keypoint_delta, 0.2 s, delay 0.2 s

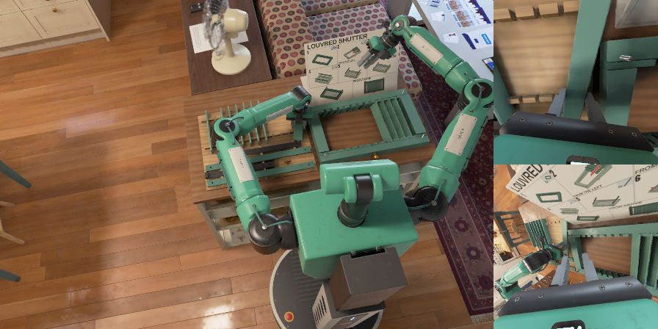R 357 1222 1072, -57 81 -10, 81 58 12, 26. L 94 1463 950, -1 100 0, 99 1 -10, 39. Base. Camera 1504, -9 88 46, 100 10 0

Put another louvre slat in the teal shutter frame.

R500500500500500499500499499 L487428500513494504533504500 B500500500
